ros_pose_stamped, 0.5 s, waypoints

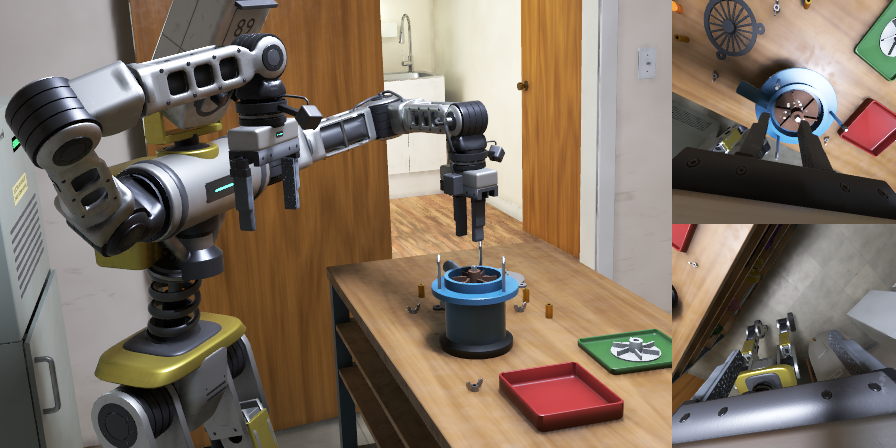R 295 -171 1223, 0 0 -100, 0 -100 0, 110. L 427 306 1072, 0 1 -100, 82 -57 0, 38. Base. Camera 894 -1154 1497, -44 86 -25, 90 44 -6
right_pose: {position: {x: 0.2954, y: -0.1707, z: 1.2234}, orientation: {x: 1.000, y: 0.000, z: 0.000, w: 0.000}}
right_gripper: {position: 0.1100}
left_pose: {position: {x: 0.4266, y: 0.3057, z: 1.0719}, orientation: {x: -0.885, y: -0.465, z: 0.000, w: 0.003}}
left_gripper: {position: 0.0376}
base: {forward: 0.0000, left: 0.0000, turn_left: 0.000}

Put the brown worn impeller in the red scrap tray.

right_pose: {position: {x: 0.2953, y: -0.1706, z: 1.2237}, orientation: {x: 1.000, y: 0.000, z: 0.000, w: 0.000}}
left_pose: {position: {x: 0.4421, y: 0.2813, z: 1.0661}, orientation: {x: -0.886, y: -0.464, z: -0.001, w: 0.000}}
base: {forward: -0.0001, left: 0.0000, turn_left: 0.000}
